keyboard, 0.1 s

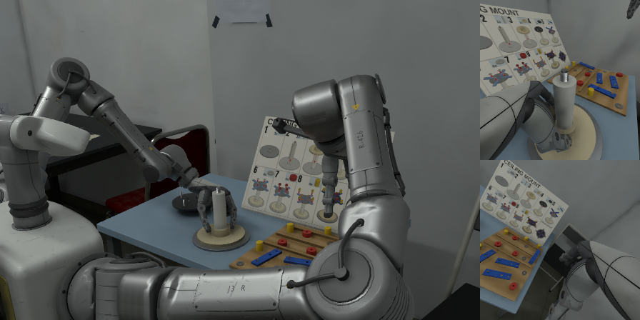R 183 374 860, 0 100 0, 68 0 73, 104, tips 9 -10 133, 25 112 135, 7 113 135, -11 113 131. L -79 577 1189, 14 85 -51, -96 0 -27, 33, tips 13 -16 134, 16 -81 136, 7 -48 68, -11 -47 60. Base. Camera 611, -1 31 95, 100 5 0

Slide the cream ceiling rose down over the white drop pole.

L> z2 thumb -1 2 0 index 0 -3 0
